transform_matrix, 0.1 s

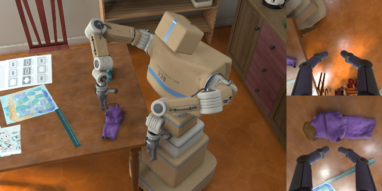R 383 -230 877, -1 0 -100, 77 64 -1, 21, tips 0 -20 145, 0 17 145. L 449 205 936, 8 -3 -100, 49 87 1, 30, tips 0 24 146, 0 -23 147. Base. Camera 1100 829 2265, -48 -50 -72, -73 69 1
right matrix: -0.642 0.767 -0.010 0.383 0.767 0.642 0.004 -0.230 0.010 -0.005 -1.000 0.877; gripper: 0.021; thumb: 0.000 -0.020 0.145; index: 0.000 0.017 0.145
left matrix: -0.870 0.488 0.075 0.449 0.487 0.873 -0.027 0.205 -0.079 0.013 -0.997 0.936; gripper: 0.030; thumb: 0.000 0.024 0.146; index: 0.000 -0.023 0.147
base: 0.000 0.000 0.000

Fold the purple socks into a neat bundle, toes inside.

right matrix: -0.642 0.767 -0.003 0.407 0.767 0.642 0.003 -0.232 0.005 0.000 -1.000 0.871; gripper: 0.034; thumb: 0.000 -0.025 0.146; index: 0.000 0.025 0.147
left matrix: -0.870 0.488 0.075 0.449 0.487 0.873 -0.028 0.205 -0.079 0.012 -0.997 0.936; index: 0.000 -0.024 0.147
